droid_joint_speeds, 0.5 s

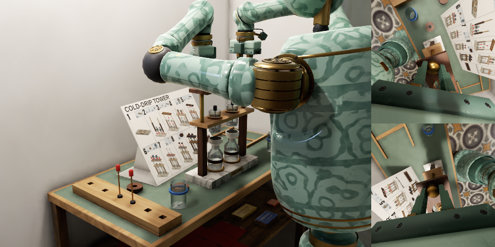R joints 150 44 -131 107 152 -96 172, 452 -246 353, 0 0 -100, -100 9 0, 27. L joints 101 9 -66 89 154 -150 -162, 455 5 354, 0 -1 -100, 82 -58 1, 27. Torso joints 300. Base. Camera -297 960 564, 63 -73 -27, -76 -65 -2

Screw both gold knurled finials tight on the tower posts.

[0.00, 0.00, 0.00, 0.01, 0.00, 0.00, 0.00, 0.58, 0.00, 0.00, 0.00, 0.01, 0.00, 0.00, 0.01, 0.58, 0.000, 0.000, 0.000, 0.000]
